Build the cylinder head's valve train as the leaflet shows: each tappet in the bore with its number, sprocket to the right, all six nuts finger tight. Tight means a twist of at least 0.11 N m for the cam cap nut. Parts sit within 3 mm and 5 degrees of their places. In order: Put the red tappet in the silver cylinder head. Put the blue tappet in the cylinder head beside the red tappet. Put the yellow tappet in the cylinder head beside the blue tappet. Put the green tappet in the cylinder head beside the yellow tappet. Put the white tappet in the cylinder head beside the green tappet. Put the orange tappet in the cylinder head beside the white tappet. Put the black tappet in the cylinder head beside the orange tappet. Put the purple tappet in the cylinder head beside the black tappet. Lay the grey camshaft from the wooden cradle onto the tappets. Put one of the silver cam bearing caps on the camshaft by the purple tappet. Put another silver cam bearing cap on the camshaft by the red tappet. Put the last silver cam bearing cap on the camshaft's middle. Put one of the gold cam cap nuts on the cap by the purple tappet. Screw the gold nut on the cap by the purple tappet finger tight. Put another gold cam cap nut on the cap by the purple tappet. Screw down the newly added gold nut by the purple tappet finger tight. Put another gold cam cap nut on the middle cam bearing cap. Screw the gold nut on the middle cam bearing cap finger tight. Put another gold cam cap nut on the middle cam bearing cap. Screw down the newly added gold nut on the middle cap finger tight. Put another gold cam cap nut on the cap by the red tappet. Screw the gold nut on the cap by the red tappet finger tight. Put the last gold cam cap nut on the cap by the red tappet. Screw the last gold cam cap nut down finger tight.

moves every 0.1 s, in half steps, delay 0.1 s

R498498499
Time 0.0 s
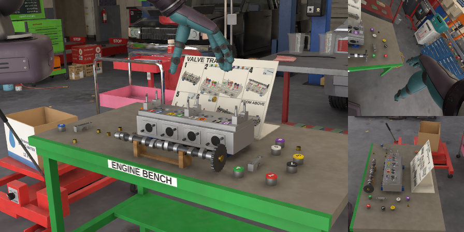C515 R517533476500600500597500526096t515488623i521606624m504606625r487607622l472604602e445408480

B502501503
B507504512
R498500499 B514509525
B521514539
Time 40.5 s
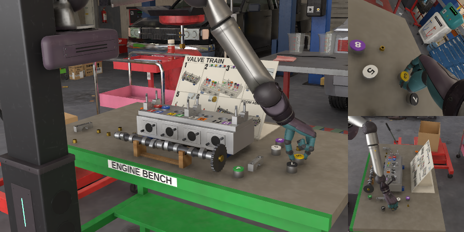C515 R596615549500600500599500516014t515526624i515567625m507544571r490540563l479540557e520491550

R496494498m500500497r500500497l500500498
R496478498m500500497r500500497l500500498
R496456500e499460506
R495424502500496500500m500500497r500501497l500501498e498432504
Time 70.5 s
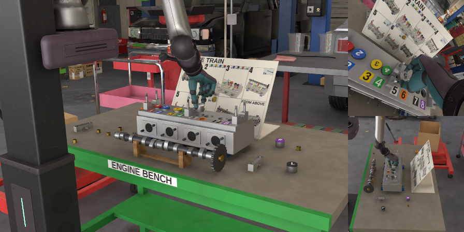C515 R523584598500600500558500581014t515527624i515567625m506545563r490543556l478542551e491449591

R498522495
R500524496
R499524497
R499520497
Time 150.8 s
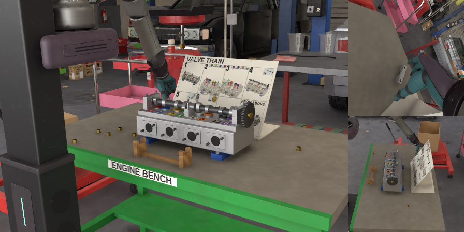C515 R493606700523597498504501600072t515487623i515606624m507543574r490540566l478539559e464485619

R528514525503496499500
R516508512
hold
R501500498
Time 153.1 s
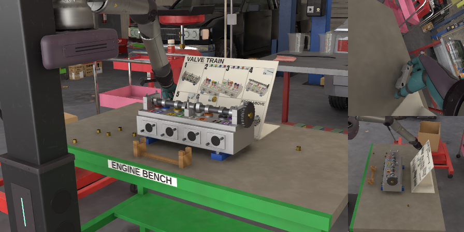C515 R497616704524597500502500600064t515492624i515599626m507543575r490540566l478539559e476505612

R500498496t500511500i500491500
R500500496
Rt500510499i500491499
Rt500497500i500503500
Rt500501501i500498501m500500499r500500499
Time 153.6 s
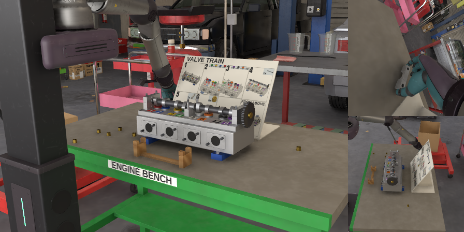C515 R497616704524597500502500600052t515501624i515593625m507543575r490540566l478539559e476505612

Rt500507502i500493502m500500497r500500497l501500497
Rt500514500i500487500
R499494497m500500497r500500497l501501497
R499478497t500511500m500500497r500500497l501501497
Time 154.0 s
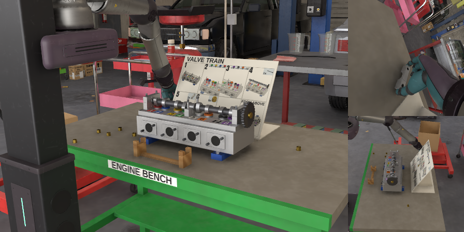C515 R497616704524597500502500600051t515502625i515592626m507543572r490540563l479539557e476505612

R497458496m500500497r500500497
R492426489500504500500m500500497r500500497l500500498
R486406479500506500500m500500497r500500497l500500498
R477398466498508499500
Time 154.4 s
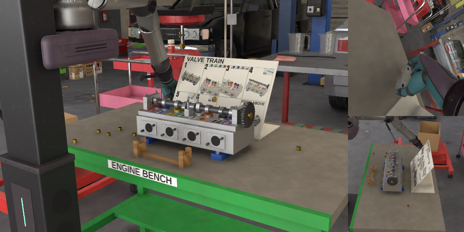C515 R496609704524597500503500600051t515501625i515592626m507543568r490540560l479540554e475498614

R472404453498510499500m500500497r500501497l500501498
R468412446498512499500
R479432456500510500500m500500497
R489458472m500501498r499501499l500501499
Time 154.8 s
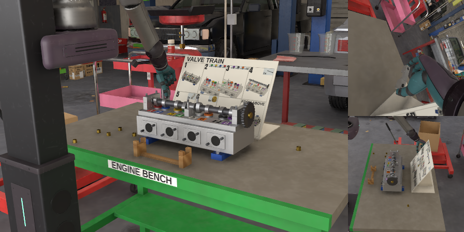C515 R492594698525597498508500600051t515501625i515592626m507543565r491541557l479541552e458476621

hold
hold
Rm500501499r500502499
hold
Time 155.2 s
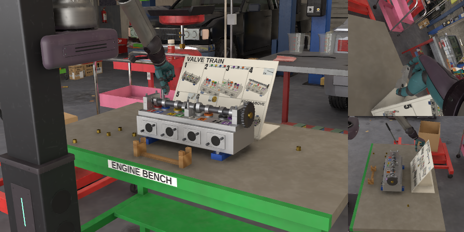C515 R491591695524597498510500600051t515501625i515592626m507544563r490541556l478542551e451470621

R494494490
R484482479500504500500
R474468463500506500500
R463454448500510500500
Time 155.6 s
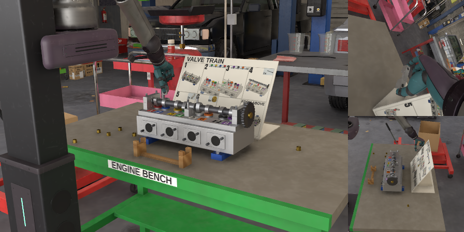C515 R490589694524597497510500599052t515501625i515592626m507545563r490543556l478542551e449470622

R454444430500512500500e382450491
R440434410500516500500e360444480
R432432388501518498500e351440467
R436434368499522497500e359440455
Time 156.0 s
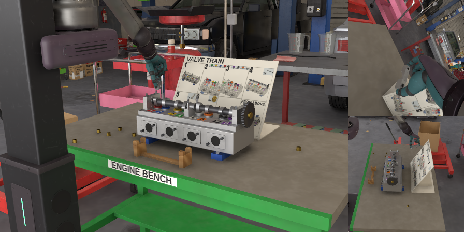C515 R481580683524597496517500598052t515501625i515592626m507545563r490543556l478542551e430462621

R452442354498522499500e375448450
R473452344498524499500e400458450
R495462339497524501500e423470457
R516470336498524499500e449478468
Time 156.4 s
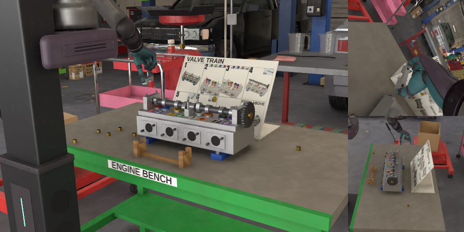C515 R473571659524597493530499596052t515501625i515592626m507545563r490543556l478542551e407453613

R538476338500524500500e475488483
R557482343500522500500e504498500
R579488354500522500500e536508518
R599492368497522501500e569516532
